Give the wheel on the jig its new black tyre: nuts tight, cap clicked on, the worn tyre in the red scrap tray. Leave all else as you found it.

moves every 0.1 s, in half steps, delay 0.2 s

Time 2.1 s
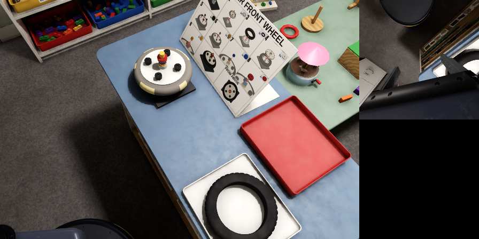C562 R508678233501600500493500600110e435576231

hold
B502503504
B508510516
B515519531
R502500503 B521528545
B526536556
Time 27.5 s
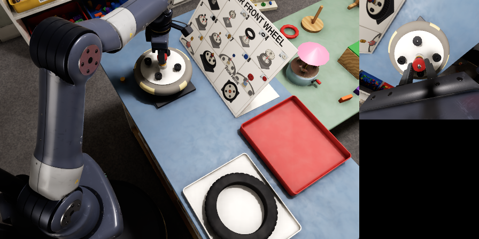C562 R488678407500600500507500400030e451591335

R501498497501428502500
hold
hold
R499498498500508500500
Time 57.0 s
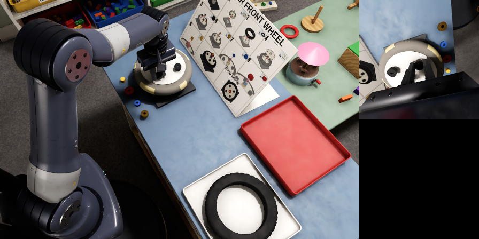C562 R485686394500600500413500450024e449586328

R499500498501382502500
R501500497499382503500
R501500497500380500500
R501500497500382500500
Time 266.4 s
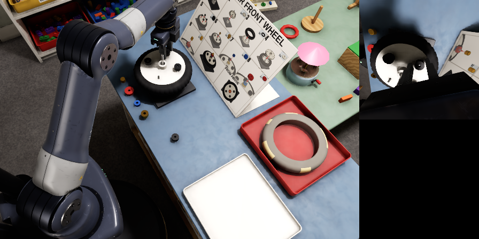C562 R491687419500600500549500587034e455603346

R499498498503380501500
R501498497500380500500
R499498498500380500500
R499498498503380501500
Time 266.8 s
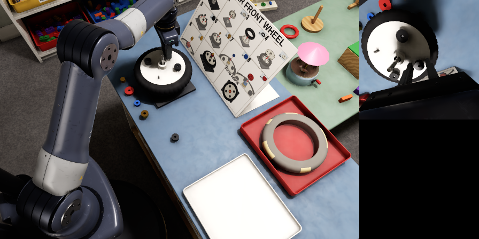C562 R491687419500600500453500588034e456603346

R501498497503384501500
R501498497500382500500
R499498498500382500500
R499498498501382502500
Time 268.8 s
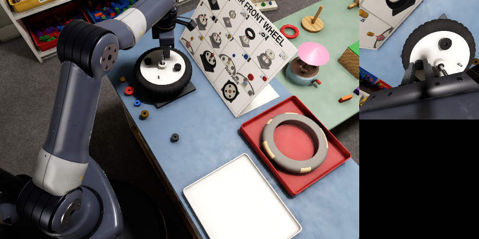C562 R491687419499600500509500400023e456603346

R499498496497620499500
R499498496497618499500
R498498497498618501500
R498498497498622501500
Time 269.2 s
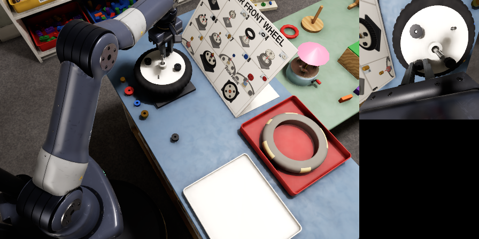C562 R491687420500600501428501431023e455602346

R498498497497620502500
R498498497497618502500
R498498497498618501500
R498498497498620501500
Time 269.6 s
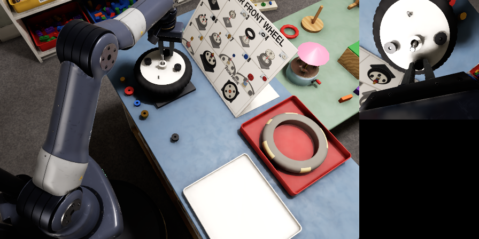C562 R491687419500600501401500513023e455602346

R498498497498620501500
R498498497498618501500
R498498497498618501500
R498498497498618501500
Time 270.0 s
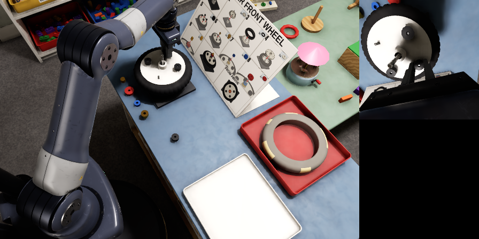C562 R491687419500600500458500591023e456603346

R498498497497618499500
R499498496497618499500
R499498496498620501500
R499498496498622501500
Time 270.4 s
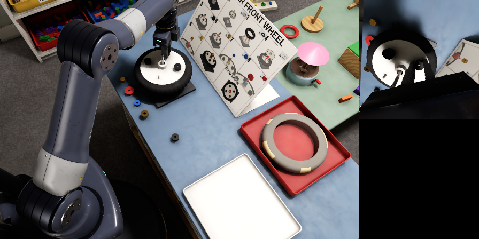C562 R491687420500600500533500595023e456603346

R498498497497620499500
R498498497497620499500
R498498497498608501510
R498498497498570501500
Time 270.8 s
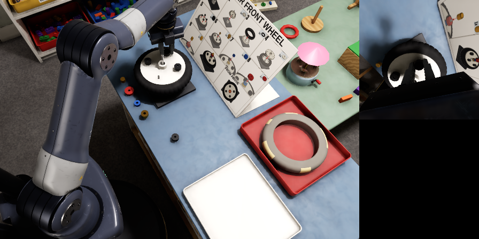C562 R491687420500600501597499523023e455602346

R501498497498528501500
hold
R501498497500492500500
R499496498500450500500
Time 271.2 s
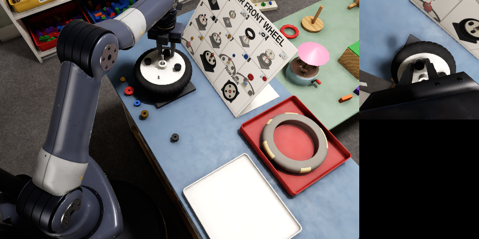C562 R491687419500600500598500481033e456603346

R499496498501406502500
R499498498503384501500
R501498497503380501500
R501498497502382499500
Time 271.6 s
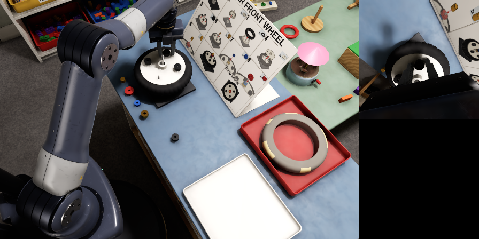C562 R491687419499600500599501517033e456603346

R501498497500382500500
R498498497501382502500
R499498498501380502500
R499498498503382501500
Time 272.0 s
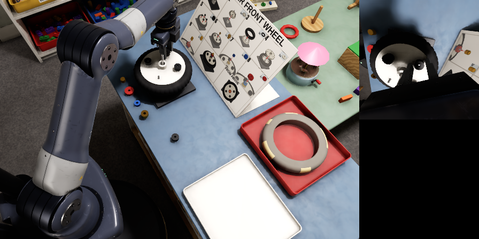C562 R491687419500600500539500592033e456603346

R499498498503380501500
R501498497500382500500
R501498497500380500500
R499498498501382502500
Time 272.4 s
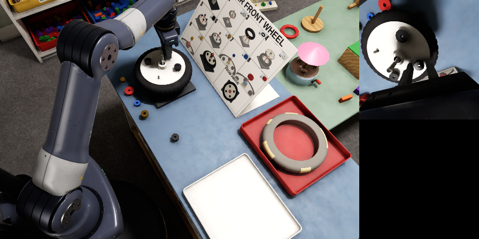C562 R491687419500600500453500588033e456603346

R499498498503384501500
R501498497503382501500
R499498496500380500500
R499498498500382500500
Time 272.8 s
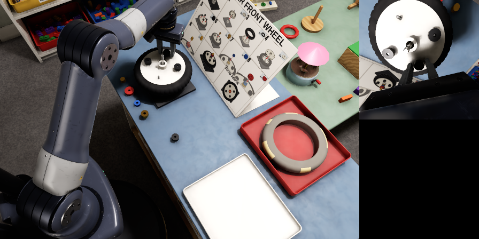C562 R491687419500600500402500519033e456603346

R499498498503382501500
R499498498503380501500
R501498497502380499500
R499498498500380500500
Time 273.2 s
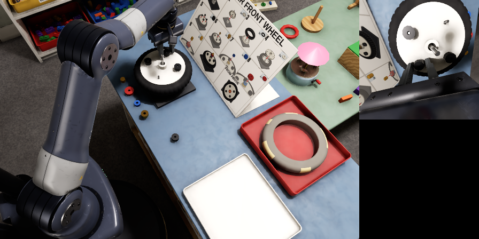C562 R491687419499600500423500436033e456603346

R498498497501382502500
R499498498503382501500
R501498497503390501466
R501498497500430500500
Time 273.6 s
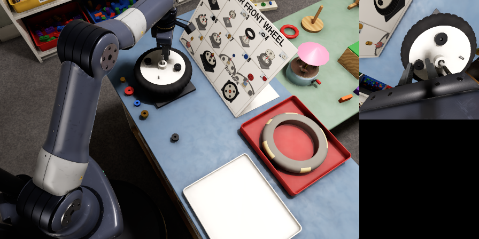C562 R491687419499600500502500400033e456603346

hold
hold
hold
hold
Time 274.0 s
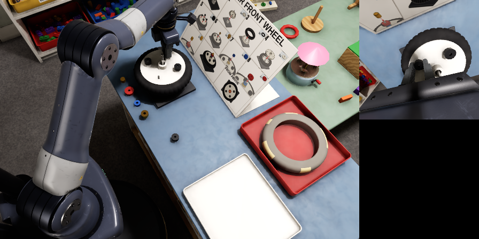C562 R491687419499600500543500410023e456603346

R499498498500546500500
R499498498499590498500
R499498498499606498500
R501498497499608498500
R499498496500610500500
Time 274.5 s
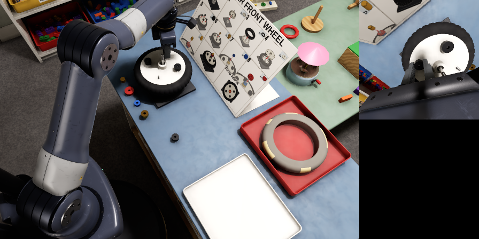C562 R491687419500600500510500401023e456603346

R499498496498612501500
R498498497497610499500
R498498497497608499500
R498498497498610501500
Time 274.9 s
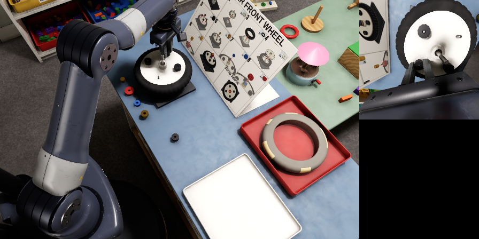C562 R491687419500600501434501425023e456602346

R498498497498610501500
R498498497498608501500
R498498497498610501500
R498498497498612501500
